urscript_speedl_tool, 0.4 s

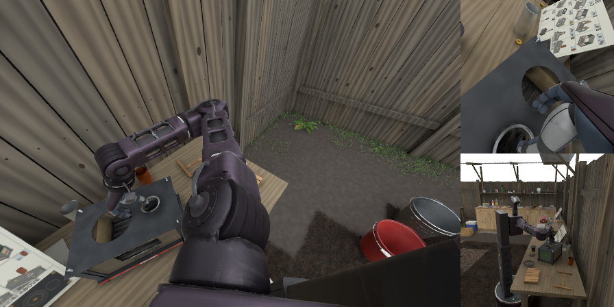R -291 457 209, 25 95 17, -87 30 -39, 52, tips 12 7 105, 20 73 106, 5 71 105, -9 34 58, -18 32 51. Base. Head -85 46. Camera 1373, 0 72 69, 100 0 0

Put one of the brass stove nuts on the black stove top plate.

speedl(in_tool([0.000, 0.000, 0.000, 0.00, 0.00, 0.00]), a=5)
rq_move(0)
set_thumb([0.002, -0.032, -0.005])
set_index([-0.004, 0.026, -0.005])
set_middle([-0.004, 0.035, 0.000])
set_ring([-0.005, 0.126, 0.089])
set_little([-0.015, 0.132, 0.077])
set_base([0.000, 0.000, 0.000])
set_head([0.00, 0.00])
